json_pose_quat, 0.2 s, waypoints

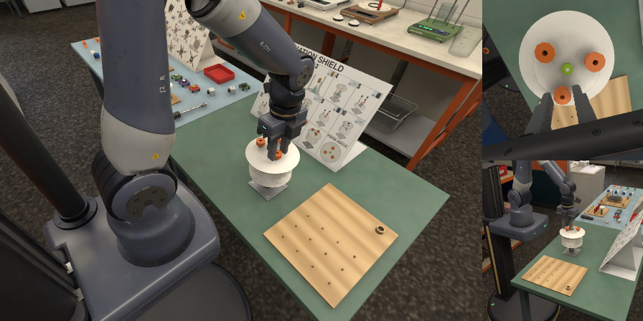R 392 -29 181, 0 0 -100, 100 -5 0, 31. Base. Camera 11 -330 644, 45 52 -72, 77 -64 2
{"arm": {"position": [0.392, -0.029, 0.181], "rotation": [0.003, 0.724, 0.690, 0.000], "gripper": 0.031}, "base": [0.000, 0.000, 0.000]}

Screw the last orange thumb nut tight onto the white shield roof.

{"arm": {"rotation": [0.003, 0.536, 0.844, 0.001]}}
